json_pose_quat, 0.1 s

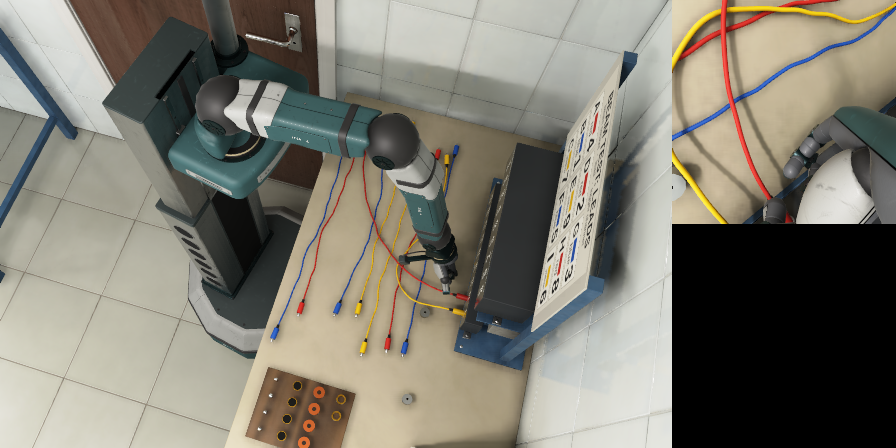R 606 34 873, 54 -51 -67, -10 75 -65, 12, tips 18 27 106, 17 66 107, 7 43 68. Base. Camera 575 -499 2420, -18 33 -93, 88 47 -1
{"arm": {"position": [0.606, 0.034, 0.873], "rotation": [0.248, -0.141, 0.903, -0.320], "gripper": 0.012, "thumb": [0.018, 0.027, 0.106], "index": [0.017, 0.066, 0.107], "middle": [0.007, 0.043, 0.068]}, "base": [0.000, 0.000, 0.000]}

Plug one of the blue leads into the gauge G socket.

{"arm": {"position": [0.559, 0.013, 0.889], "rotation": [0.252, -0.032, 0.916, -0.310], "index": [0.017, 0.067, 0.107], "middle": [0.007, 0.043, 0.072]}}
